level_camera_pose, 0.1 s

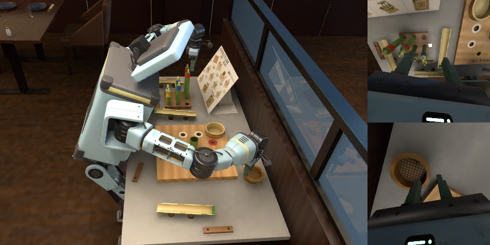R 372 1116 985, 0 100 0, -65 0 -76, 36. L 100 878 1558, 0 100 -1, -17 -1 -98, 64. Base. Camera 1193, 3 64 77, 100 -5 0
R593779496500600500435500424036 L525719640500600499483499402064 B500500500

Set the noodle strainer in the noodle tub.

R594780494500600499435500424036
